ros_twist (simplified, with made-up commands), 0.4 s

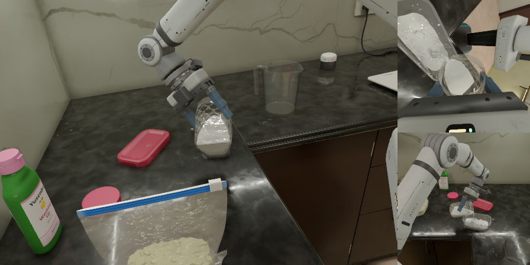R 551 33 950, -65 9 -76, -76 1 65, 77. Camera 295 608 1286, 40 -77 -50, -91 -41 -10

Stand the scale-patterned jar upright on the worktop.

twist: {linear: {x: -0.015, y: 0.044, z: -0.008}, angular: {x: -0.68, y: -0.26, z: 0.00}}
gripper: {position: 0.067}
